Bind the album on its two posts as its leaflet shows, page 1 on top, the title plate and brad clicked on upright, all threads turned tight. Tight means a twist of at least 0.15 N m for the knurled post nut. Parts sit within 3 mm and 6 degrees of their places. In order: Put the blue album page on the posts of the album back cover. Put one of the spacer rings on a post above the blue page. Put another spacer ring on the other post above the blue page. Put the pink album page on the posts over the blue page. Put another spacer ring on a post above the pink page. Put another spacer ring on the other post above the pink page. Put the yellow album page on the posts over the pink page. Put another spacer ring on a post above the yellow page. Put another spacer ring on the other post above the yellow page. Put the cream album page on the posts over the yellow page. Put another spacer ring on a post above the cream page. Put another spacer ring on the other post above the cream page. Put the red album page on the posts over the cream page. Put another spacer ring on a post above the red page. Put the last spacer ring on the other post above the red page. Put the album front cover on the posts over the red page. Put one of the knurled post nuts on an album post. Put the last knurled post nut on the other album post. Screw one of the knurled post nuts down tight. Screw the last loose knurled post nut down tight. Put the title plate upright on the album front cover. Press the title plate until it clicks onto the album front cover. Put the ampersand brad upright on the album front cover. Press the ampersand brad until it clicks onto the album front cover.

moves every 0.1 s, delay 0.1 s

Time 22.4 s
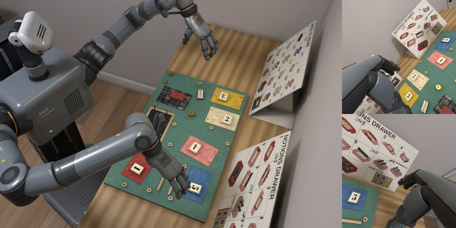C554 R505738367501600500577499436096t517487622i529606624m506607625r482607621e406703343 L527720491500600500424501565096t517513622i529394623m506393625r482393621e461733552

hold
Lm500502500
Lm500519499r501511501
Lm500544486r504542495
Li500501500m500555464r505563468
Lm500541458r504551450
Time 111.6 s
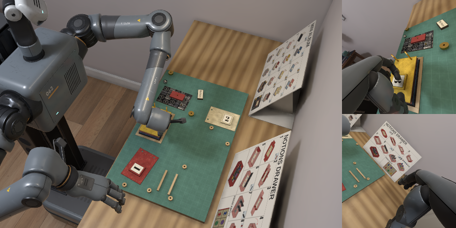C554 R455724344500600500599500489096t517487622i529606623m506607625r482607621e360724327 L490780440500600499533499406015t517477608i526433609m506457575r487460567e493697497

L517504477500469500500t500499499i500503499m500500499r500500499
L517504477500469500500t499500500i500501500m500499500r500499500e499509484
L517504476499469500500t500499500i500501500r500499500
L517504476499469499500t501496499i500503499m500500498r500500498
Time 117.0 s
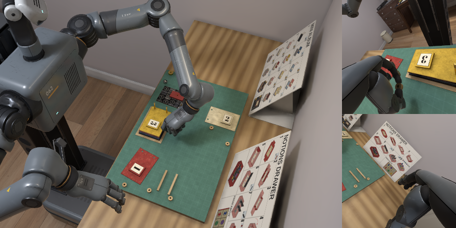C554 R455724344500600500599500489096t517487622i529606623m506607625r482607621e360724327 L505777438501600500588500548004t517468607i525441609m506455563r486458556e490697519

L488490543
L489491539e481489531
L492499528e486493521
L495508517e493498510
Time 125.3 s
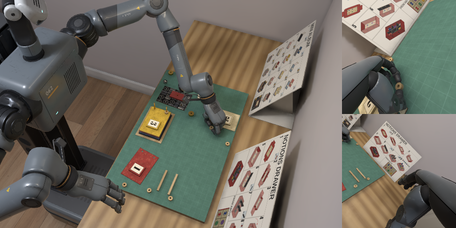C554 R455724344500600500599500489096t517487622i529606623m506607625r482607621e360724327 L547795449500600500437500578006t517470607i525440609m506456574r487460567e487695526

Lt501496499i500504499m500500497r500500497
Lt500497500m500500497r500500497
Lt500499500i500502500m500500497r500500497
Lm500500497r500500497
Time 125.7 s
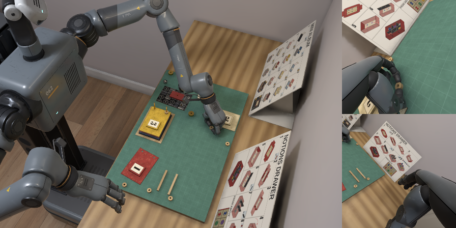C554 R455724345500600500599500489096t517487622i529606623m506607625r482607621e360724327 L546795449500600500437500578004t518469607i525440608m506456571r487460563e487695526

L500499500r500499499
L499490500500501500500t500498500
L498480501500503500500e497481499
L495479500500507500500e496475496
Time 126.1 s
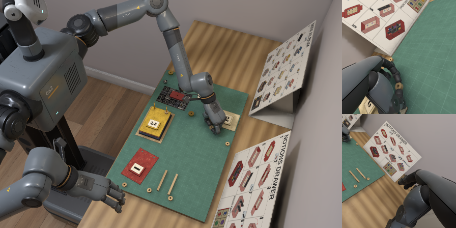C554 R455724345500600500599500489096t517487622i529606623m506607625r482607621e360724327 L546795449500600500438500578005t517469607i525440609m506456568r487459560e487693526

L492483501500510500500e497471488
L493485502501511500500e497474488
L492487503501511500500e496487500
L486489502500513501500t501497499i500503499e494504518
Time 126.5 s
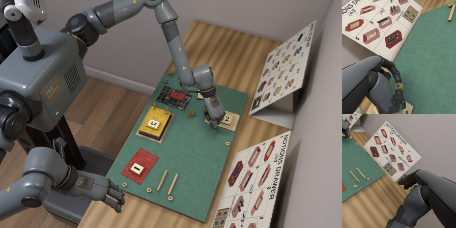C554 R455724345500600500599500489096t517487622i529606623m506607625r482607621e360724327 L544786450501600500449500586005t517469607i525440609m506456568r487459561e485682523

L475489507500520501500e489518535
L464488512501528501500
L459489514501532500500i500504499r500500499
L458491512500532500500t501496498i500504498m500500499r500499498
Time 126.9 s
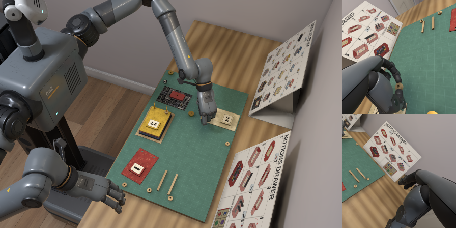C554 R455724345500600500599500489096t517487622i529606623m506607625r482607621e360724327 L533781453500600500477500597004t517469607i525441609m506456568r487459561e480687535

L458493511500532501500m500500498
L458493511500532501500i500504498m500500497r500499498
L458493512501532501500e493498508
L457493512501532501500t500496499m500499498r500500498e494497506
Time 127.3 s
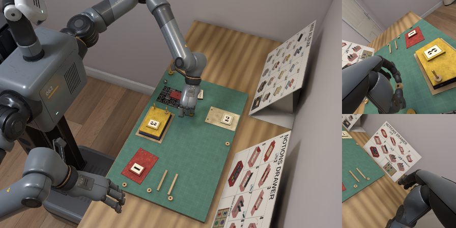C554 R455724344500600500599500489096t517487622i529606623m506607625r482607621e360724327 L515777458501600499525500597004t517469607i525441609m506456566r487458558e475689543

L457494512501532501500e495496504
L458494512501531501500
L461493511500529501500
L465496510500527501500
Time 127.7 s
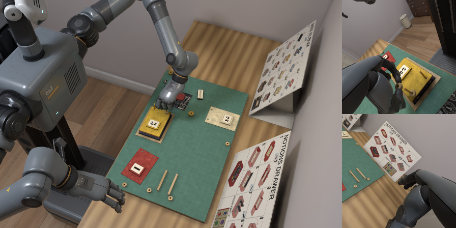C554 R455724345500600500599500489096t517487622i529606623m506607625r482607621e360724327 L496774463501600500567500574004t517468607i525441609m506455564r486458557e472688546

L475504508501521501500
L485510504501513500500
L493507502501506500500
L498502501t501499500i500503499m500501501r500500501
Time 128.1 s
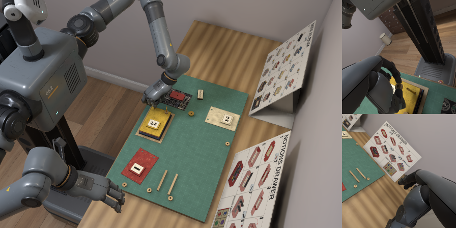C554 R455724345500600500599500489096t517487622i529606623m506607625r482607621e360724327 L484775466500600499587500550004t517468607i525441609m506455564r486458557e472688546

Lm500501503r500501503
hold
L500501501m500500503r500501503
L501502504499500501500
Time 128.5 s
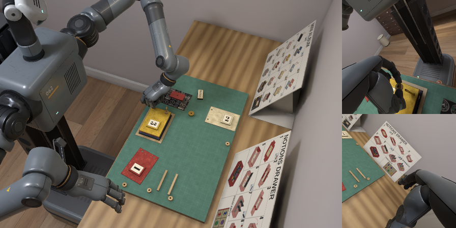C554 R455724345500600500599500489096t517487622i529606623m506607625r482607621e360724327 L484775467500600500588500548004t517469607i525441609m506456566r487459559e472688546

L502503507498500501500
L502504506497500501500
L501504503
L500505501
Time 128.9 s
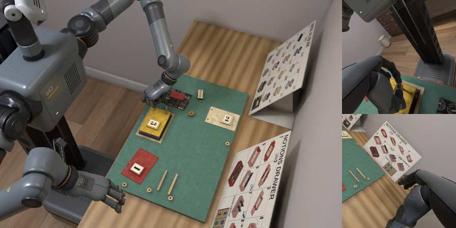C554 R455724345500600500599500489096t517487622i529606623m506607625r482607621e360724327 L484776469499600497588503548004t517470608i525441609m506456568r487459561e471689547

L500506500
hold
hold
L500501501
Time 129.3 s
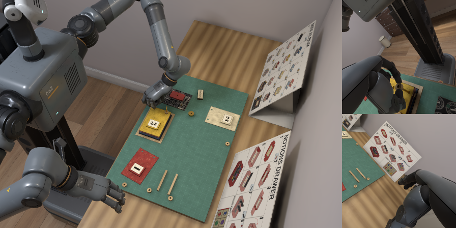C554 R455724344500600500599500489096t517487622i529606623m506607625r482607621e360724327 L484778469498600497588503548004t517470608i525441609m506456568r487459561e471690547

L500507501
L500513500
L500518500e506504495
L500520500t501497500m500500501e507504494
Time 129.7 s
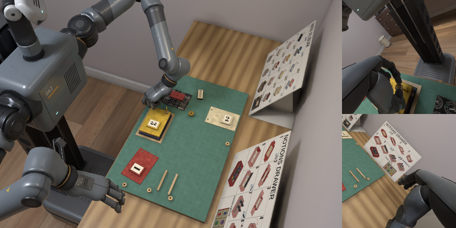C554 R455724345500600500599500489096t517487622i529606623m506607625r482607621e360724327 L484781469498600497588503548004t517469607i525442609m506456568r487459561e472691546

L500516500
L499511500
L500506500
hold
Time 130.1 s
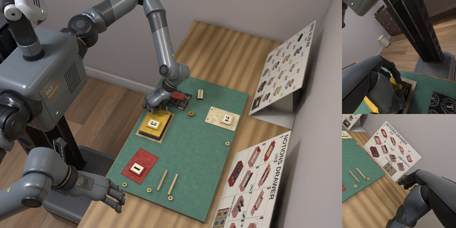C554 R455724345500600500599500489096t517487622i529606623m506607625r482607621e360724327 L484788469498600497588503548003t517469608i525442609m506456569r487459561e475693544

hold
Li500504498m500500499
L500500500t500497499r500500499
Lm500500498r500499499
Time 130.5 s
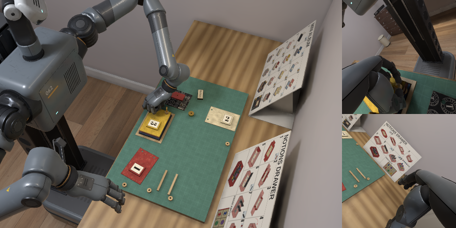C554 R455724345500600500599500489096t517487622i529606623m506607625r482607621e360724327 L484789469499600497588503548003t518468607i525442609m506456569r487459561e475693544

hold
Lr500499499
Lr500500499
Lt500499500i500501499
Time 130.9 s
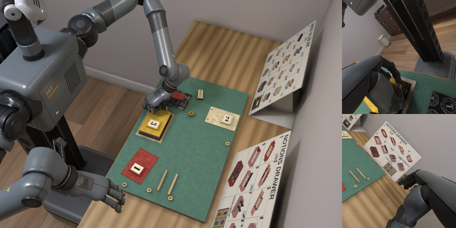C554 R455724345500600500599500489096t517487622i529606623m506607625r482607621e360724327 L484789469498600497588503548003t517468607i525442609m506456567r487458559e475693544

Lt500501500i500499500r500500501
Lr500500501
Lt500502500i500498500
Lt500503500i500497500
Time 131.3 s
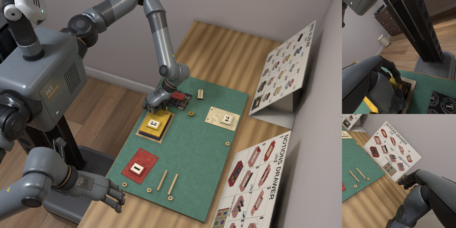C554 R455724345500600500599500489096t517487622i529606623m506607625r482607621e360724327 L484788469498600497588503548004t517469607i525441609m506456567r487458560e475693544

Lt500505500i500495500m500500501
Lt500506500i500494500m500500504r500501503
Lt500502500m500500506r500501505
Lm500500505r500501505
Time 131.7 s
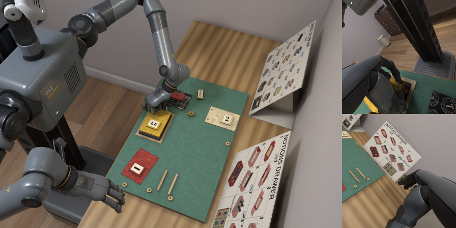C554 R455724345500600500599500489096t517487622i529606623m506607625r482607621e360724327 L484789469498600497588503548011t517474607i526436609m506456568r487458560e475693544

Lm500500504r500501504
L500491500
L500478500t500502500i500498500
L502466500500496500500t500508500i501493500m500500501
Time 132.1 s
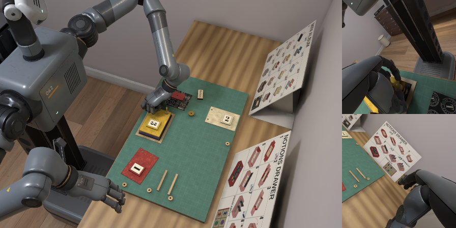C554 R455724345500600500599500489096t517487622i529606623m506607625r482607621e360724327 L484787469498600497588503548012t517474607i526434609m506456574r487460566e474692545

L505459499500491500500t500512503i501488502
L517470498500482500500t500512504i501488503
L530488498500473500500t500507503
L537501498500468500500
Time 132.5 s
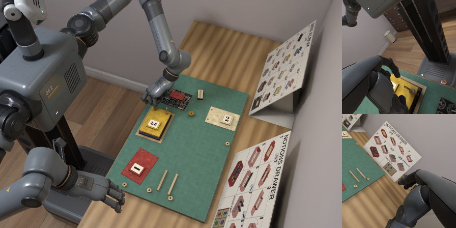C554 R455724345500600500599500489096t517487622i529606623m506607625r482607621e360724327 L488772468500600497579502561029t517485610i527422611m506456575r487460566e468688550

L539506497500466500500e499498500
L539508497500466500500
L538508496501467499500
L537508497501467500500
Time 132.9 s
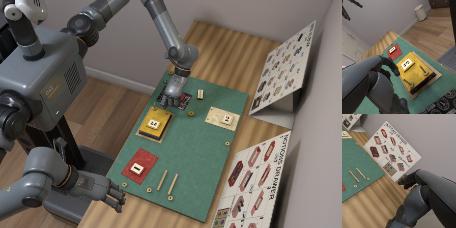C554 R455724345500600500599500489096t517487622i529606623m506607625r482607621e360724327 L505774467500600497540502592033t517488611i527419612m506456575r487460566e467687550

L538508497500467500500
L538509497500467499500
L538509497501467499500e508496491
L536507496500469499500
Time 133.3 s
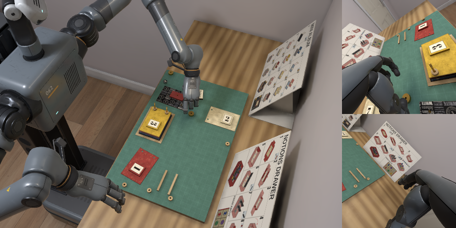C554 R455724345500600500599500489096t517487622i529606623m506607625r482607621e360724327 L522777466500600499490501600033t517488611i527419612m506456575r487460566e469688549

L534506496500471499500
L532507496500472499500e510506491
L532507496500472499500e510520495
L534507497500470499500e510526496
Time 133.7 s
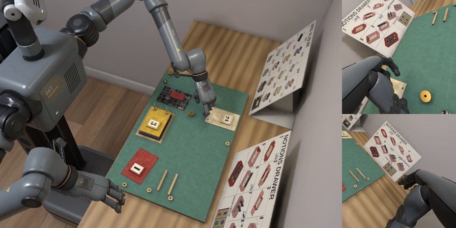C554 R455724344500600500599500489096t517487622i529606623m506607625r482607621e360724327 L537780464500600500447500585033t517488611i527419612m506456575r487460566e474688544

L537508497500468499500e513524490
L538508496500467499500e516520483
L536508496500468499500
L532509496500472499500
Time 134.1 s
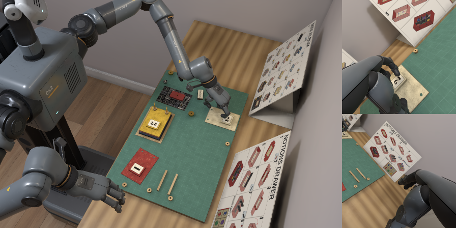C554 R455724345500600500599500489096t517487622i529606623m506607625r482607621e360724327 L553783463499600500414499551034t517488611i527419612m506456575r487460566e480697539

L523513497500478499500
L513515499500485499500
L505509500
hold
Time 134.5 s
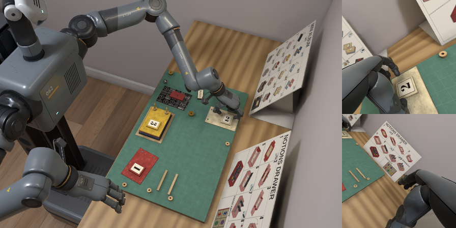C554 R455724344500600500599500489096t517487622i529606623m506607625r482607621e360724327 L564788461500600499402500519034t517488611i527419612m506456575r487460566e485704531

hold
L499500499501500500500
hold
hold
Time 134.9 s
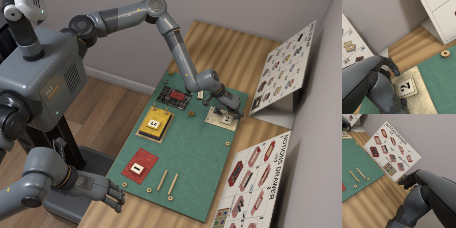C554 R455724345500600500599500489096t517487622i529606623m506607625r482607621e360724327 L564789461500600500402500518034t517488611i527419612m506456575r487460566e485705531

L500505499
L500509497500501500500
L500510498
L500509499t500498498i500502498
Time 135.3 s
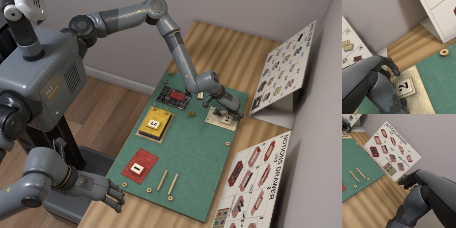C554 R455724345500600500599500489096t517487622i529606623m506607625r482607621e360724327 L564791461500600500402500518034t517488611i527419612m506456575r487460566e486706530

L500507500t500497500i500503500m500500499
L500504500t500498497i500502497m500501500
Lt500499500i500501500m500501500
L499502500t501497500i500504499m500500499r500500499
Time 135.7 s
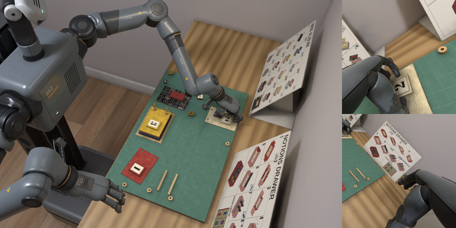C554 R455724345500600500599500489096t517487622i529606623m506607625r482607621e360724327 L564794460500600500402500519030t517486610i527422611m506456574r487460566e486708529

L500501500t501493499i500507498m500500497r500500497
Lt501492498i500507497
L500502500t500492497i499507497m500500497r500500497
Lt500492498i499507498m500500497r500500497
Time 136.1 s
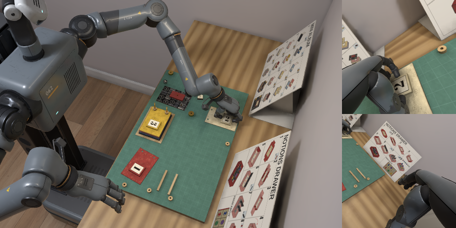C554 R455724345500600500599500489096t517487622i529606623m506607625r482607621e360724327 L564794460500600500402500519024t518482608i526426609m506457572r487460564e486708529

Lm500500497r500500497
Lm500500497r500500497
Lm500500497r500500497
Lm500500497
